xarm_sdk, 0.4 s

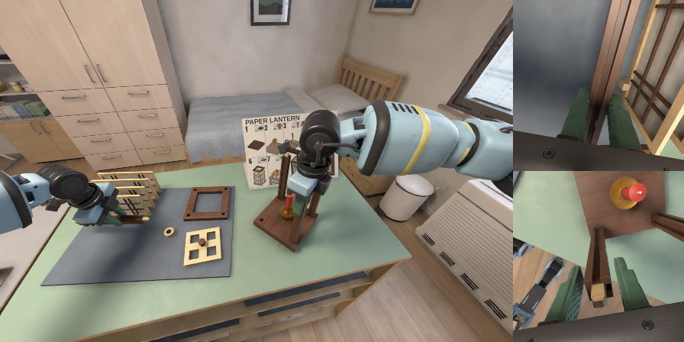R 456 -128 219, 0 0 -100, 77 -64 0, 36. L 510 427 98, 19 -6 -98, 98 -1 19, 21. Base. Camera 148 -2 606, 75 -2 -66, -2 -100 0
right.set_servo_cartesian([456.2, -127.8, 218.6, 179.9, 0.0, 50.4])
right.set_gripper_position(275)
left.set_servo_cartesian([509.8, 427.1, 97.7, 169.0, 3.0, 88.7])
left.set_gripper_position(163)
base.move(0.0, 0.0, 0.0)

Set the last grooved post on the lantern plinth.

right.set_servo_cartesian([455.9, -127.8, 222.7, 179.9, -0.2, 50.4])
left.set_servo_cartesian([478.8, 340.0, 128.4, 177.5, 14.9, 81.3])
left.set_gripper_position(1)
base.move(0.0, 0.1, 0.0)
